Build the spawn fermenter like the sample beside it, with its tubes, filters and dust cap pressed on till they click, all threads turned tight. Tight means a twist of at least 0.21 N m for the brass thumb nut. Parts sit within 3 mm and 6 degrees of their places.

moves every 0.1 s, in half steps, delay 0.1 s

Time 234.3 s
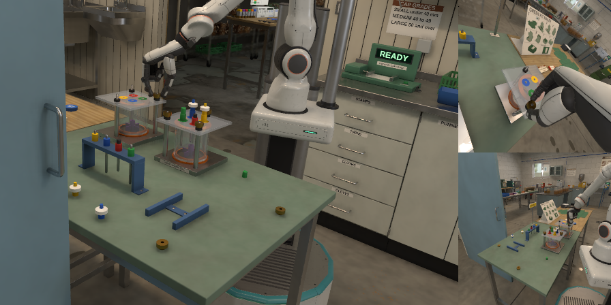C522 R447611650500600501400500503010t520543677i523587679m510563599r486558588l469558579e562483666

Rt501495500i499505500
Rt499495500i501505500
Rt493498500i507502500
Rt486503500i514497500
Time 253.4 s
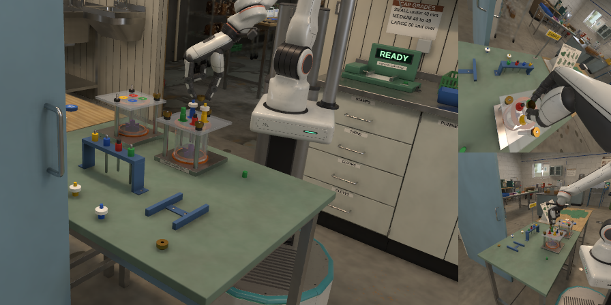C522 R484593600501600501402502481011t522543677i522587678m509564589r486561580l469559573e579485680

R424490580
R424490580503500503500
R424490580503498503500
R424490580
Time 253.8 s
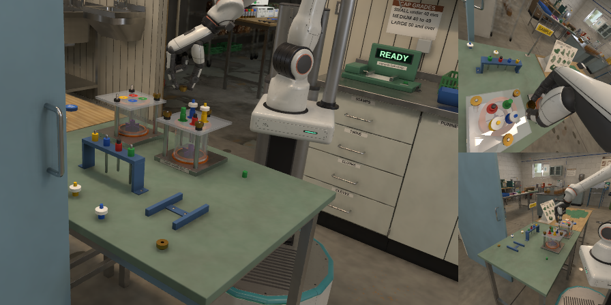C522 R468592618502600501402502480011t522543677i522587678m509564589r486561580l469559573e581485674

R424492580
R424492580
R423490582501500504500
R424490580501498504500
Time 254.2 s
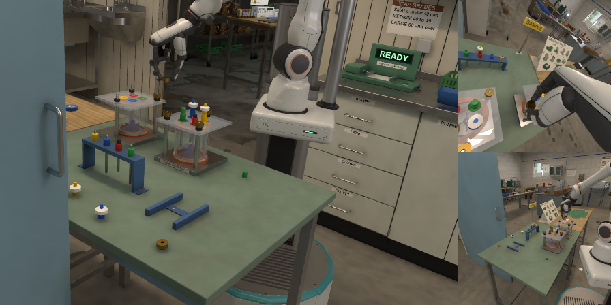C522 R452590635502600501402502479011t522543677i522587678m509564589r486561580l469559573e574483668

R424492580501498501500
R424492580
R426494579
R426496579503500503500
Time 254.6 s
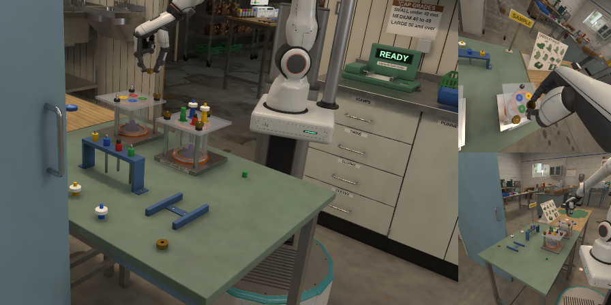C522 R436588652502600500402502478011t522543677i522587678m509564589r486561580l469559573e560483667

R430514575
R442544561
R460568542501500501500
R481574520
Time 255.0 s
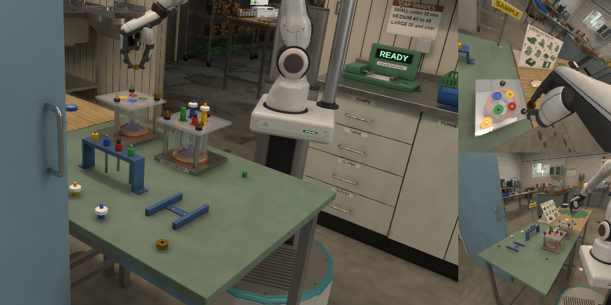C522 R422594667502600501403502478011t522543677i522587678m509564589r486561580l469559573e544486669

R496558504
R503530497
hold
hold
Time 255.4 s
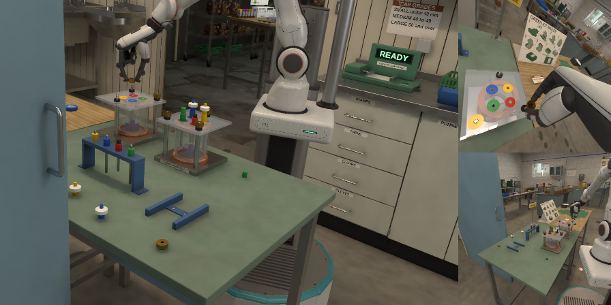C522 R421605669501600501403502478011t522543677i522587678m509564589r486561580l469559573e540487670

hold
hold
R501498499
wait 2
Rt501510497i501492498
hold
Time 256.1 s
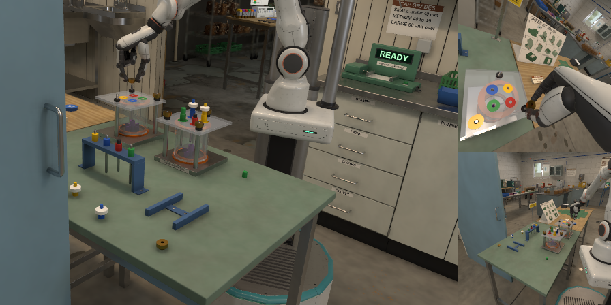C522 R420604669501600501403501478011t522543676i522587678m509564589r486561580l469559573e540487670

hold
hold
hold
R504498496
hold
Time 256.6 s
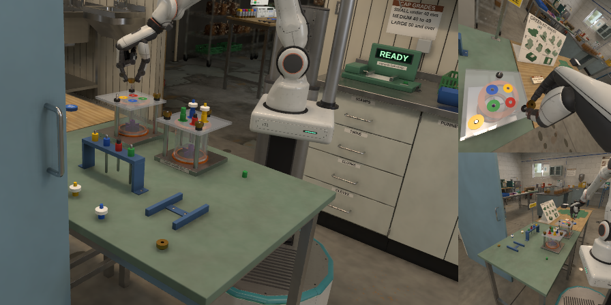C522 R420604669501600501403501478010t522544676i522587678m509564589r486561580l469559573e540487670

hold
hold
hold
R506500500499498501500
R507502499
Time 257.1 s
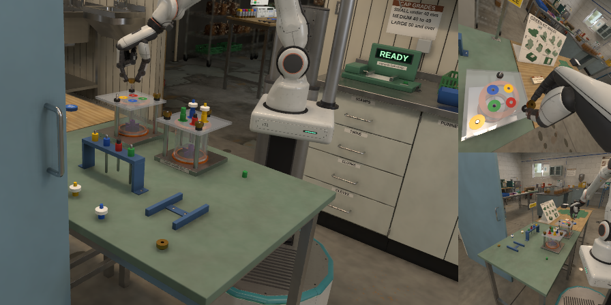C522 R421604668501600501403501477010t522544676i522587678m509564589r486561580l469559573e540487670

R504504499
R501504499
R501504499
R503502500
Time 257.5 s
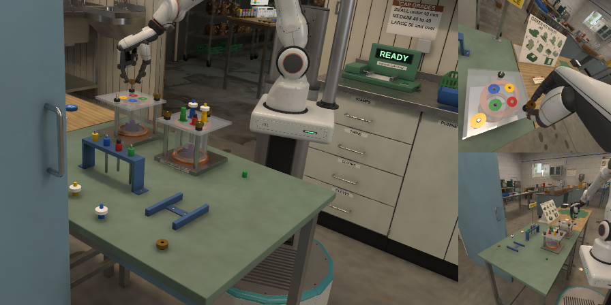C522 R421606668500600501403500477010t522544676i522587678m509564589r486561580l469559573e540487670

R503502500
hold
R501500499
R501502499
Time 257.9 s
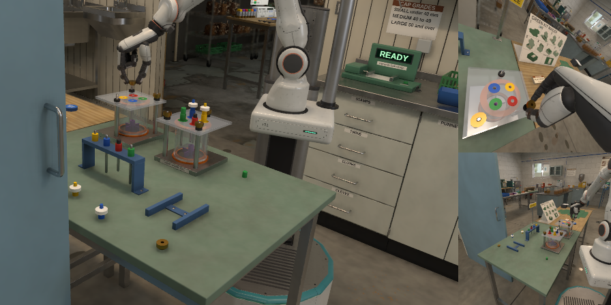C522 R421606669500600501403500477010t522544676i522587678m509564589r486561580l469559573e540487670

R501506499
R501510499
R501498499
hold
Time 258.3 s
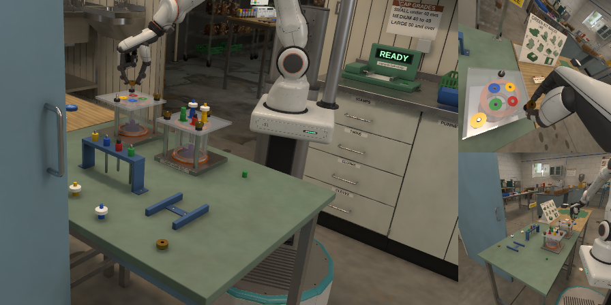C522 R421607668500600501403500477010t522544676i522587678m509564589r486561580l469559573e540487670

R503498500
hold
hold
hold
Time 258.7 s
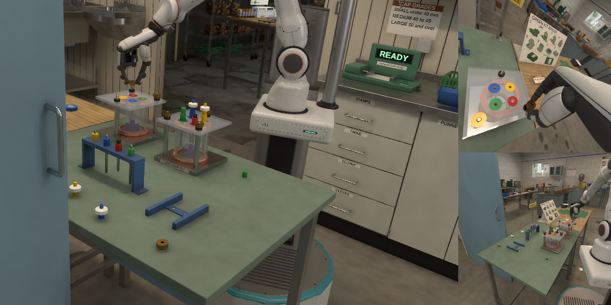C522 R421607668500600501403500477010t522544676i522587678m509564589r486561580l469559573e540487670

R501500499
R501506499
R501510499
R501498499
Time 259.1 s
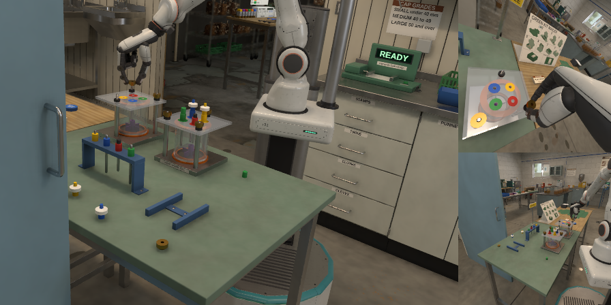C522 R421607668500600501403500477010t522544676i522587678m509564589r486561580l469559573e539487670

hold
hold
hold
hold
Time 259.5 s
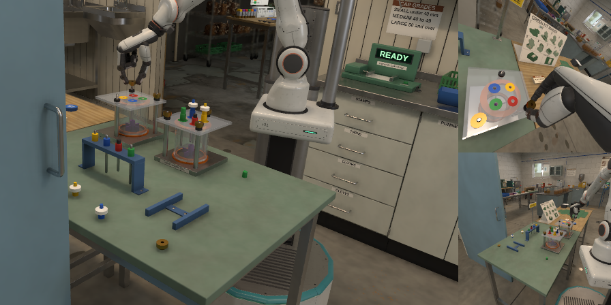C522 R421607668500600501403500477011t522544676i522587678m509564589r486561580l469559573e540487670

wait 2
R503502500
R503506500
R503510500
R503514500
R501498499t499509498i501491498
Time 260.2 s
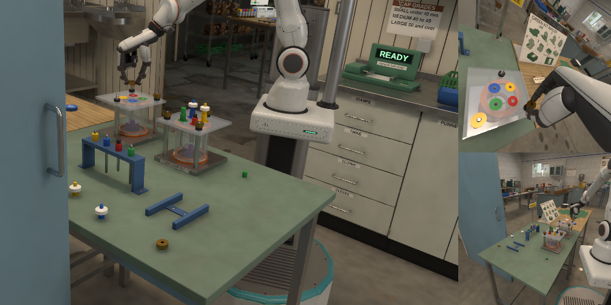C522 R421607668500600501403500477010t522544676i522587678m509564589r486561580l469559573e539487670

hold
hold
hold
hold
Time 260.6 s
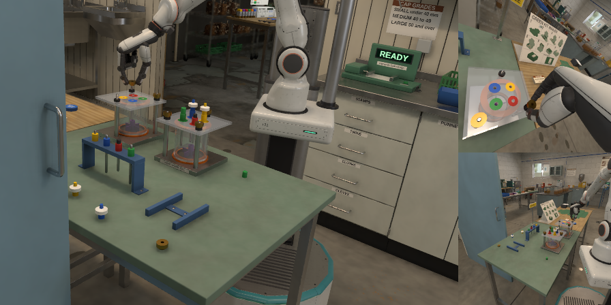C522 R421607668500600501403500477010t521544676i522588678m509564589r486561580l469559573e539487670

hold
hold
hold
R503502500
R503506500
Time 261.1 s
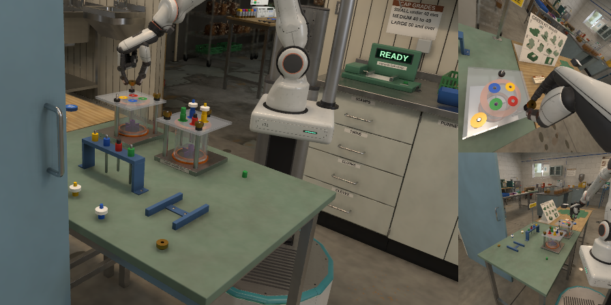C522 R421607668500600501403500477010t521544676i522588678m509564589r486561580l469559573e539487670

R503508500
R501510499
hold
R501504499
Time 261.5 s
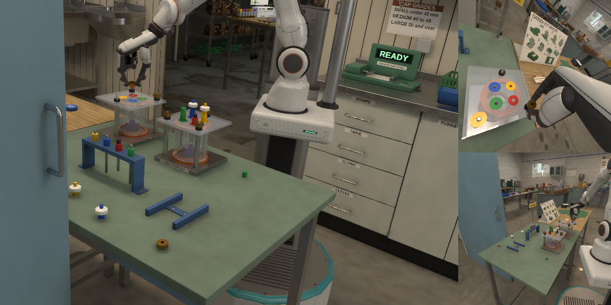C522 R421609669500600501403500477010t520544676i522588679m509564589r486561580l469559573e539487670

Rt502508498
R503502497
R503502497
R503504497
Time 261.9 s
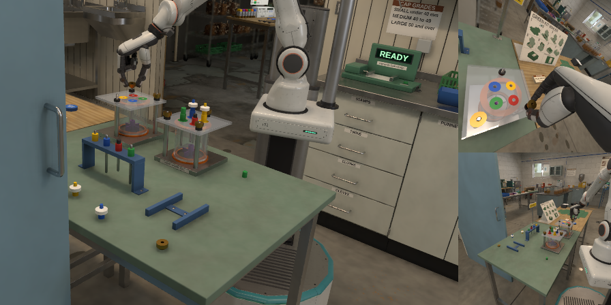C522 R421609669500600501403500477010t520544676i522588679m509564589r486561580l469559573e538488670

hold
hold
hold
hold
R503502497
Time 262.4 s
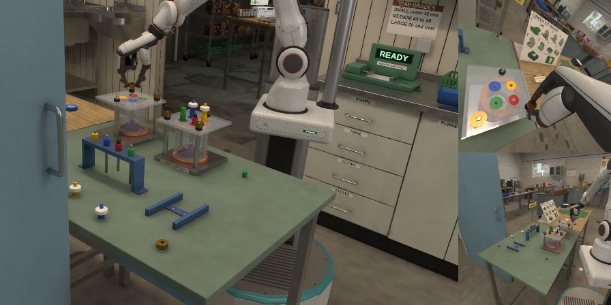C522 R421610669500600501403500477010t520544676i522588679m509564589r486561580l469559573e538488670

hold
R503504497
hold
R503502497
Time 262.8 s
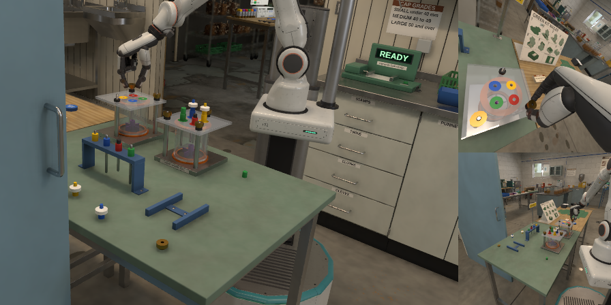C522 R421610669500600501403500477010t520544676i522588679m510564589r486561580l469559573e538488670

R503498497t504508498i502490497
hold
hold
R503498497
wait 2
Rt501505499i501495499m500500501r500500501l500500501
Rt500497500i500503500m500500503r500499502l500499502
Rt499495500i501505500m500499504r500499503l501499503
Rt493497500i506503500m500499504r500499503l501499503
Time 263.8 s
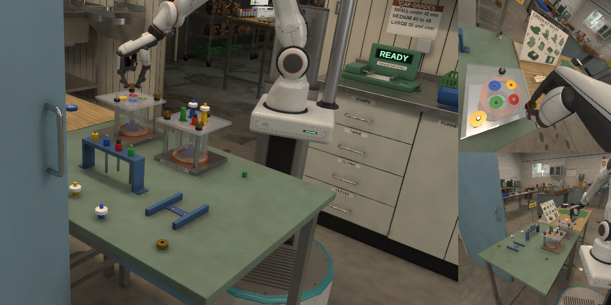C522 R421610669500600501403500477013t521542676i522590679m510564591r486560581l469559574e538488670

Rt486502500i513498500m500500503r500500503l501500503
R501498499t483508500i516492500m500500503r500500503
Rt488510500i512490500
Rt496509500i504491499m500500502l500499501
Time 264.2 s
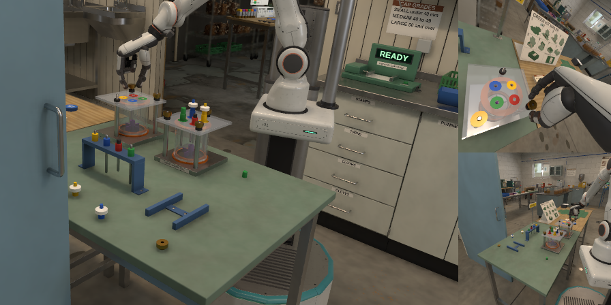C522 R421610668500600501403500477008t504545676i538586679m510563595r486560585l469558577e538488670

Rt503509499i497491498r500499501
Rt507509499i494491498m500500501l501500501
Rt508506500i495495499m500500501r500500501l501500501
Rt508505500r500500501
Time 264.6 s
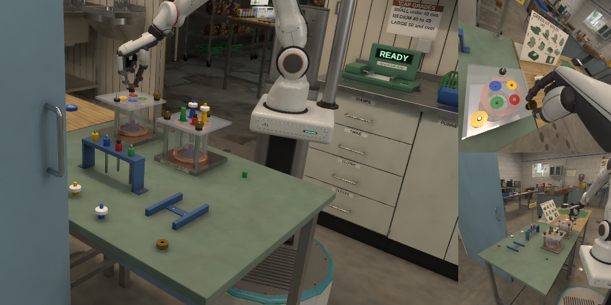C522 R421610668500600501403500477000t503552676i538579678m509563597r486559586l469557578e538488670

Rt509504499i496496498m500500501
Rt511504499i495497498r500500501l500500501
Rt512504498i493497497
Rt512505498i492496498
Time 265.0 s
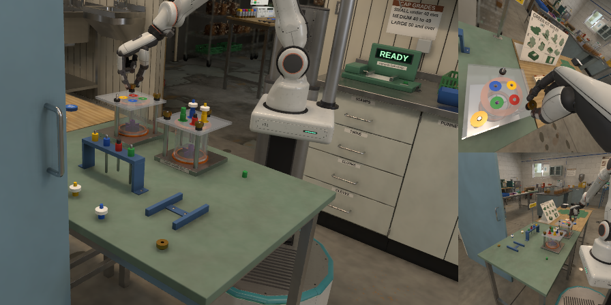C522 R421610668500600501403500477004t508548676i534583679m509563598r486559588l469557579e538488670

Rt512506498i492495498m500500501
Rt511507498i493493498
Rt510508497
Rt505500499i497501499
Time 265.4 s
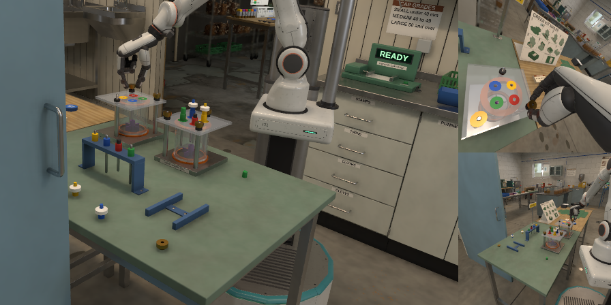C522 R421610669500600501403500477010t519544677i523587679m509563598r486559588l469557580e538488670

Rt503497500i499504500
Rt501496500i499505500
Rt496497500i503503500
Rt488500500i510499500
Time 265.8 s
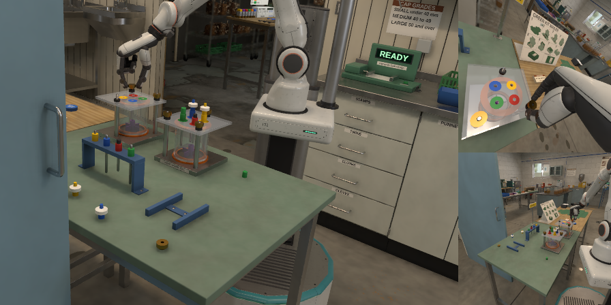C522 R421610668500600501403500477015t522541676i522591679m510563599r486559588l469557580e538488670

Rt482506500i516494500
Rt483510500i516491500
Rt491510499i508491499
Rt500509499i500491498
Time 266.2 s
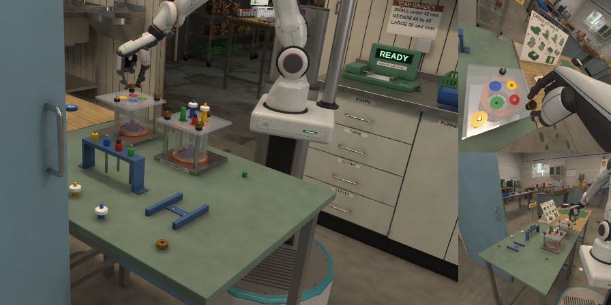C522 R421610668500600501403500477006t502547676i540585679m509563599r486559588l469557580e538488670

Rt507509499i495491498
Rt508508499i495492498
Rt508505500i496495499
Rt509504500i496496499
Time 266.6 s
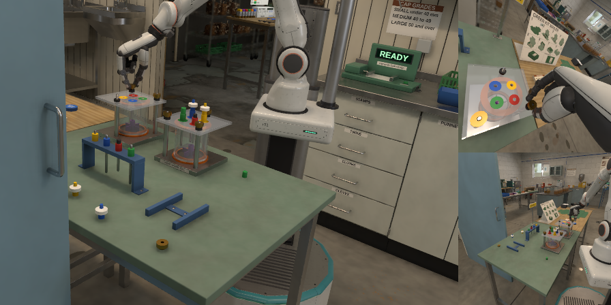C522 R421610668500600501403500477000t503552676i538579678m509563599r486559588l469557580e538488670

Rt510503499i495497498
Rt511503499i493497498
Rt512504498i492496497
Rt513505498i492495497
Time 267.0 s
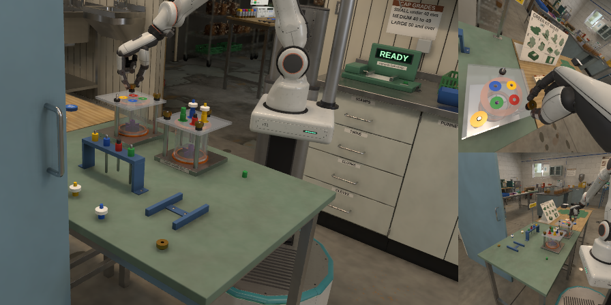C522 R421610668500600501403500477005t509547676i532584679m509563599r486559588l469557580e538488670

Rt513507498i493494498
Rt511508498i495493498
Rt509509498
Rt504498500i498502500
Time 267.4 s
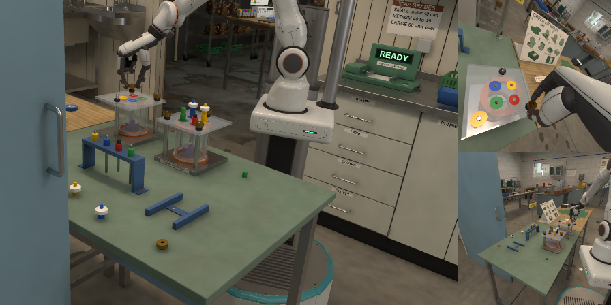C522 R421610669500600501403500477010t520544677i522588679m510563599r486559588l469557580e538488670

Rt503495500i499504500
Rt500496499i501504499
Rt491499499i507501499
Rt484504500i515497500
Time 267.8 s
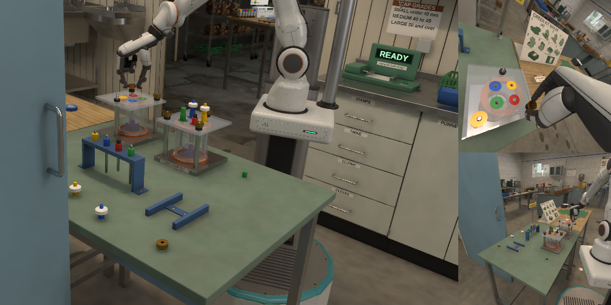C522 R421610668500600501403500477016t522540676i523591678m510563599r486559588l469557580e538488670

Rt481508500i517492500
Rt488510500i512491500
Rt497509499i503491499
Rt504509500i496491499
